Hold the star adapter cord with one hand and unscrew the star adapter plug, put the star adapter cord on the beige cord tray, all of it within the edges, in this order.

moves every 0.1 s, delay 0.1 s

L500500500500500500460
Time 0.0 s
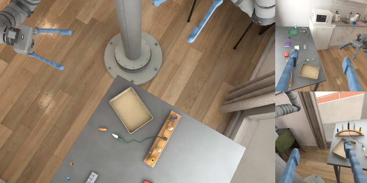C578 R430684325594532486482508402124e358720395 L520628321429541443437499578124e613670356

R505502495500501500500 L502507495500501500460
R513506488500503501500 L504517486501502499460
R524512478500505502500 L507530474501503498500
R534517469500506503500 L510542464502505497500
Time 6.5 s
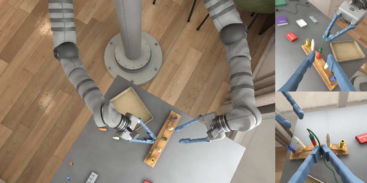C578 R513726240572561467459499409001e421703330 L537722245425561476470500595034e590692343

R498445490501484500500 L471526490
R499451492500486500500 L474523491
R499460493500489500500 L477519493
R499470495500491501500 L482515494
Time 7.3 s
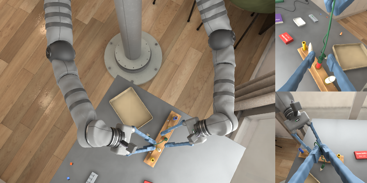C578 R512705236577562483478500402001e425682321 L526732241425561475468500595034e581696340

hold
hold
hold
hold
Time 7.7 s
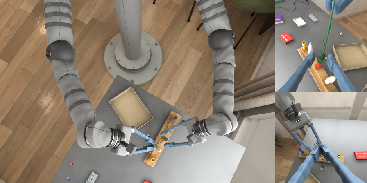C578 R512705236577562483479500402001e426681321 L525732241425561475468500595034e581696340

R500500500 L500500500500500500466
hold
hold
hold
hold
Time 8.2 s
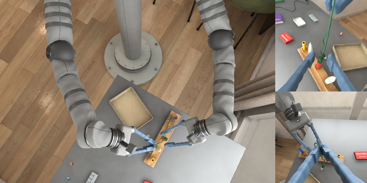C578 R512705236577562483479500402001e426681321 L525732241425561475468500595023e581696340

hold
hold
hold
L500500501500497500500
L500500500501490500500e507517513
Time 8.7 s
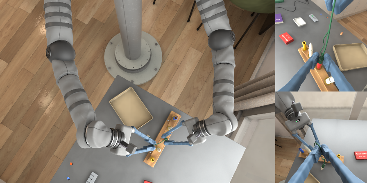C578 R512705236577562483479500402001e426681321 L526732241425561475468500595012e581696340

L500500500501482500500e512528523
L501500499501473500500
L501500499500467500500
L501500499500463500500
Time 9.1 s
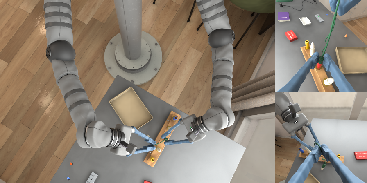C578 R512705236577562483479500402001e426681321 L526732240432562461450500587012e585705348

L501500499500462501500
L501500500500462501500e496530523
L501500500499465501500e490525517
L501500500499471501500e490518510
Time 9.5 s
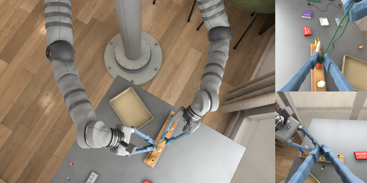C578 R512705236577562483479500402001e426681321 L526732240454563437420501560012e586714356

L500499500499478502500e500503503
L499499500500482502500e514486496
L496497500499485501500e529460486
L496498501500486501500e539437478
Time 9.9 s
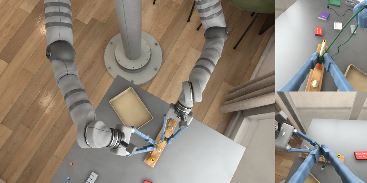C578 R512705236577562483479500402001e426681321 L527732239471562427407501538012e588712356

R500500500 L492497501500489501500e536422471
L494498501500490501500e528415470
L493499502500491502500e516411469
L487500503501493502500e501406466
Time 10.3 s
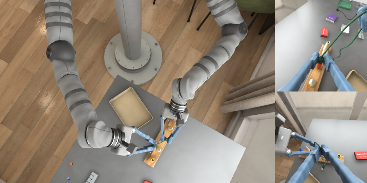C578 R513705236577562483479500402001e426681321 L527732239482561423403501524012e598688347

L492501503501493502500e488400466
L495502503501492502500e476401468
L494502504501492502500e465411471
L498501503501491501500e457421475
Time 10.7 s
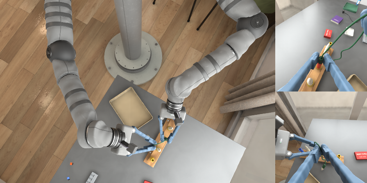C578 R512705236577562483479500402001e426681321 L527732239489561421401501515012e594658338

L500500501501485501500e454444479
L500500501501476500500
R500500500 L501500501501468501500
L501500501501464500500
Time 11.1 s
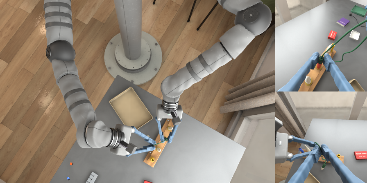C578 R512705236577562483479500402001e426681321 L527732239503561421400501497012e579644331

R499500500 L501500501500463501500
L501500502500462501500
R499500500500501500500 L501500502500462501500
L501499502500462500500
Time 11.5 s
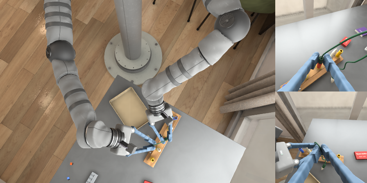C578 R512705236577562483479500402001e426681321 L528732239533562429409501458012e561646325

R500500500 L501498502499465500500
L500498502499469500500
L500497502499478501500
L499497502499487501500
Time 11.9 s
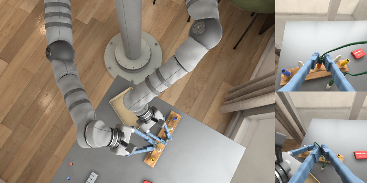C578 R512705236577562483478500402001e425682321 L529732240557562446431501428012e544651323

hold
hold
R500499500
L499497501500500500500
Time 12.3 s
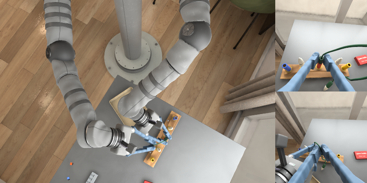C578 R512705236577562483478500402001e425682321 L529732240561562451437500422012e542652323

hold
hold
L499497501500500500513
hold
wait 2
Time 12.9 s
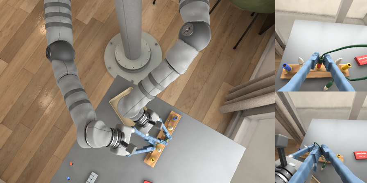C578 R512705236577562483478500402001e425682321 L529732240562562451437500422012e542652323

hold
hold
hold
L500501500500507500500
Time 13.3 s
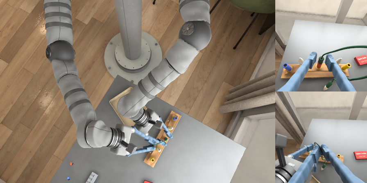C578 R512705236577562483478500402001e425682321 L529731240561562451437500422025e542651323

L500503499500515500500e523488501
L500503498500527500500
L499502498500536500500
L498502499500543501500
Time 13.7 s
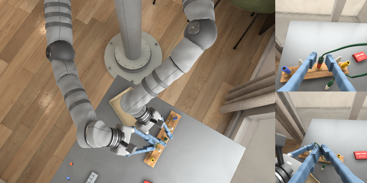C578 R512705236577562483478500402001e425682321 L529732240552561441425501434025e552647324

L497501500500547501500
L496501501500548501500
L495500501500549501500e576497526
L495500501500549501500e571502528
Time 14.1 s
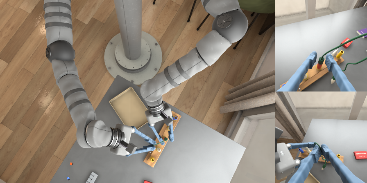C578 R512705236577562483478500402001e425682321 L528732239519561423403501477025e575644329

L496500502501550501500e567510531
L497500503501550500500e560515530
L498501503500550501500e542509524
L498500502499548501500e514490510
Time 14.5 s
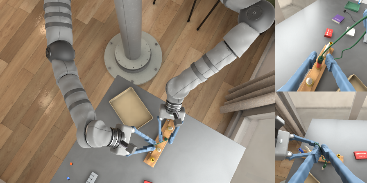C578 R512705236577562483478500402001e425682321 L527733240479563425404501528025e593647338

L498497500498545502500e488475497
L498493499498544502500e475479488
L499494499499545502500e471497484
L501497503500545500500
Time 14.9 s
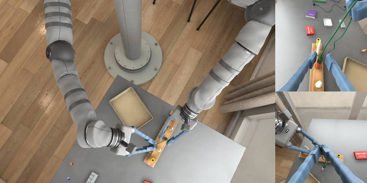C578 R512705236577562483478500402001e425682321 L525732239445561443428500570025e589642336

L501502506501541499500
L501502506501533499500
hold
hold
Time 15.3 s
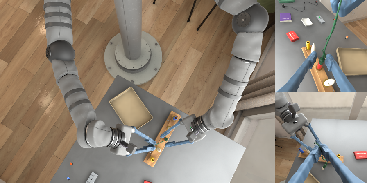C578 R512705236577562483478500402001e425682321 L526732240427561470463500593025e581650331

L500500502500504500500
hold
hold
hold
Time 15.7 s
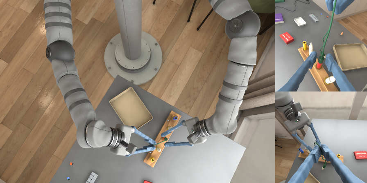C578 R512705236577562483478500402001e425682321 L526732241425561475468500595025e580652330

L500500500500500500475
hold
hold
hold
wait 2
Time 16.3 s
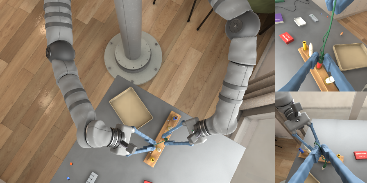C578 R512705236577562483478500402001e425682321 L526732241425561475468500595012e580652330

L500500500
hold
L500500500500497500500
L500500499500491500500
L500500499500482500500
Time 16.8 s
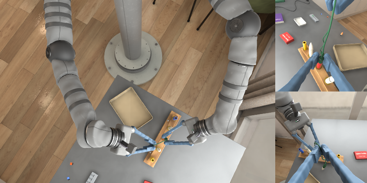C578 R512705236577562483478500402001e425682321 L526732241426561472465500594012e581650331

L500500498500473500500
L501500498500467500500
L501500498501464500500
R500501499 L501500498501463500500
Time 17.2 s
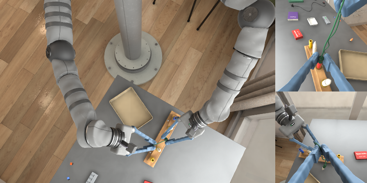C578 R512705236577562483478500402001e425682321 L526732240439561450437501578012e588642336

L501501499502463501500
L501501499502463501500
L501501499502463501500e513532504
L502500499501464501500e499526496
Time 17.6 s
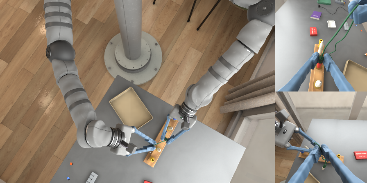C578 R512705236577562483478500402001e425682321 L527732240465562430411501546012e596648340

R500500500 L501501499501464501500e484514488
L500501500500465502500e461487478
L501500499500464502500e447476474
R499500500 L502500499499463501500e440476473
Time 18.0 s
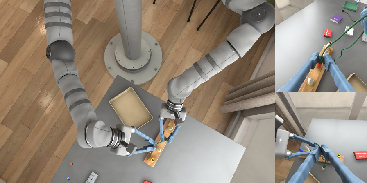C578 R512705236577562483478500402001e426681321 L527732240494562422400501509012e587648334

R499500500 L502500500500462501500e440487476
L502500500499462501500e440496479
L502500500499462501500e440502482
L502500500499462501500e439507484
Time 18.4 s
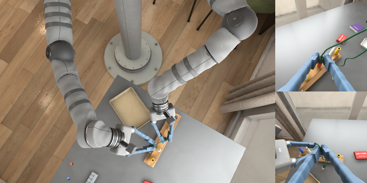C578 R512705236577562483478500402001e425682321 L528732240525562426405501469012e568644327

L502499500499462501500
L502499501499462501500
L502498501499466501500
L501498501499472501500
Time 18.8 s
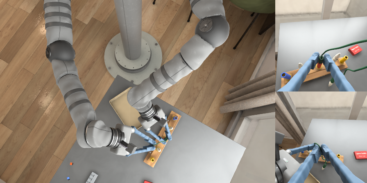C578 R512705236577562483478500402001e425682321 L528732240553562442425501433012e549648323

L501497501499482501500
hold
hold
L500497500499499500500
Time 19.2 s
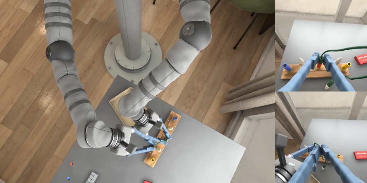C578 R512705236577562483478500402001e425682321 L529732240561562451437501423012e542651323

hold
hold
L500497500499500500500
L500497500499500500513
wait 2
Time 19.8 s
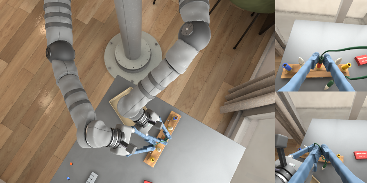C578 R512705236577562483478500402001e425682321 L529732240561562451437501422012e541652323

hold
hold
hold
R500500500 L500501499500502500500
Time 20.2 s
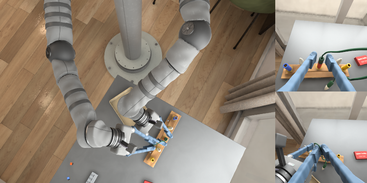C578 R512705236577562483478500402001e425682321 L529731240561562451437500422025e542651323

L500502499500510500500
L500503498500519500500
L499502498500531500500
L498502499500540500500
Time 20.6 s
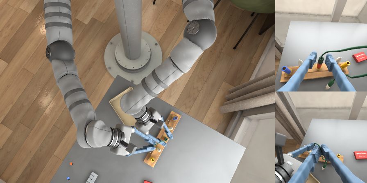C578 R512705236577562483478500402001e425682321 L529731240553561442426501433025e549648323

L497501500500545501500
L496501500500548501500
L496501501500549501500e577495524
L496500501500549501500e574499527
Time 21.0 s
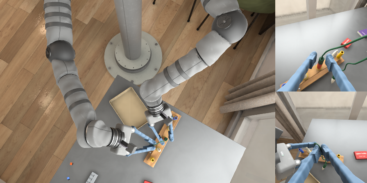C578 R512705236577562483478500402001e425682321 L528732239520561424403501476025e572645328

L496500502501549501500e572509531
L496501503501549501500e567518533
L497501503500549501500e555518529
L497500502499548501500e531500519
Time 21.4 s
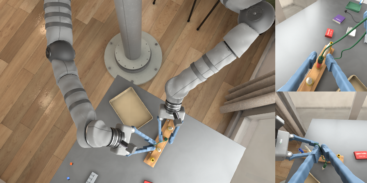C578 R512705236577562483478500402001e425682321 L527733240480563425404500526025e592648337

L498498501498546502500
L498495499498544502500e479469492
L499493499498544502500e471480486
L500495500499545501500e470502482
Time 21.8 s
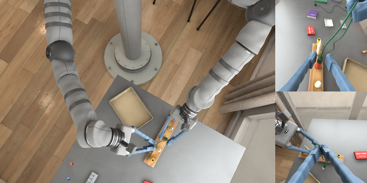C578 R512705236577562483478500402001e425682321 L525732239446561442427500568025e591642337

L501499504501544499500e472522482
L501502506502539498500e472534482
L501502506501529498500e476531485
L501502505501518499500
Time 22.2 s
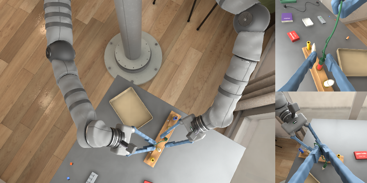C578 R512705236577562483478500402001e425682321 L526731240427561469461500592025e582649332

hold
hold
hold
hold
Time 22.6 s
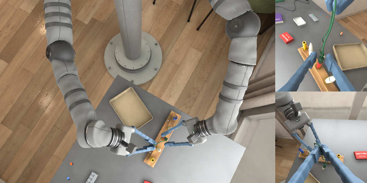C578 R512705236577562483478500402001e425682321 L526732241425562475469500595025e580652330

L500500500500500500475
hold
hold
hold
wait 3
